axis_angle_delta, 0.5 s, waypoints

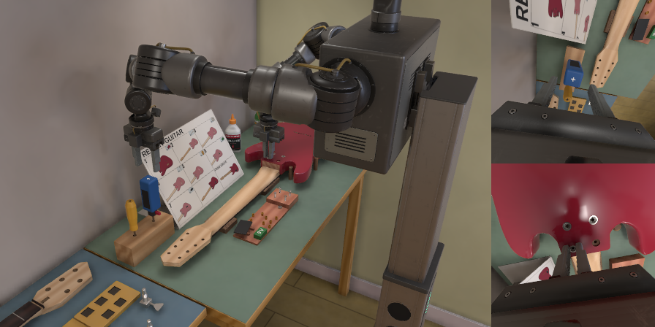R 511 -322 89, 0 0 -100, -100 1 0, 12. L 635 205 272, 0 0 -100, -100 2 0, 60. Base. Camera -230 1084 951, 45 -75 -49, -86 -51 -1

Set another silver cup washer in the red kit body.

right position: 0.0 0.0 -0.3; rotation: 0.19 -0.94 0.28 0.1; gripper: 2.2
left position: 0.0 0.0 0.0
base: 0.0 0.0 0.0
